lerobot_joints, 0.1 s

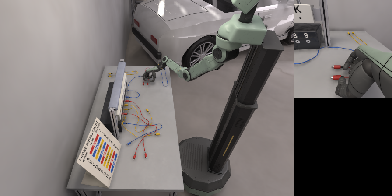R joints 48 33 53 46 -73 -34, 625 -327 846, 11 52 -85, 98 -22 0, 12, tips 22 34 129, 23 79 131, 8 52 89, -13 49 79. Torso joints 702. Base. Camera 274 1068 1977, 19 -71 -68, -97 -24 -1
{"j1.pos": 47.7, "j2.pos": 32.6, "j3.pos": 53.0, "j4.pos": 46.4, "j5.pos": -72.6, "j6.pos": -33.6, "grip.pos": 11, "thumb_x.pos": 21.7, "thumb_y.pos": 33.9, "thumb_z.pos": 128.9, "index_x.pos": 23.1, "index_y.pos": 78.7, "index_z.pos": 130.9, "middle_x.pos": 8.4, "middle_y.pos": 52.0, "middle_z.pos": 89.4, "ring_x.pos": -13.5, "ring_y.pos": 48.7, "ring_z.pos": 79.3, "t1.pos": 702.1, "forward.pos": 0.0, "left.pos": 0.0, "turn_left.pos": 0.0}

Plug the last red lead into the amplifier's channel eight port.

{"j1.pos": 46.8, "j2.pos": 32.4, "j3.pos": 49.7, "j4.pos": 47.2, "j5.pos": -70.0, "j6.pos": -36.1, "grip.pos": 11, "thumb_x.pos": 21.7, "thumb_y.pos": 33.8, "thumb_z.pos": 128.9, "index_x.pos": 23.0, "index_y.pos": 78.4, "index_z.pos": 130.8, "middle_x.pos": 8.4, "middle_y.pos": 52.4, "middle_z.pos": 89.0, "ring_x.pos": -13.5, "ring_y.pos": 48.7, "ring_z.pos": 79.4, "t1.pos": 702.2, "forward.pos": 0.0, "left.pos": 0.0, "turn_left.pos": 0.0}
